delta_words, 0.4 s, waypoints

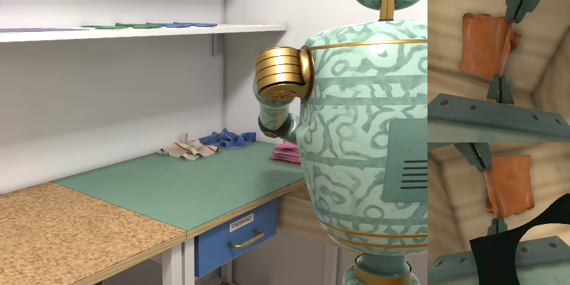R 488 594 1522, -28 96 -10, -76 -15 63, 2. L 416 593 1432, -12 99 8, 76 14 -64, 4. Base. Camera 1312, 0 24 97, 100 0 0

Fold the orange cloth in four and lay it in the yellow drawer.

R right 16 up 1 near 13 tipnear 4 tipright 7 close 2 L right 16 near 13 tipnear 5 tipright 6 open 2 B500500500
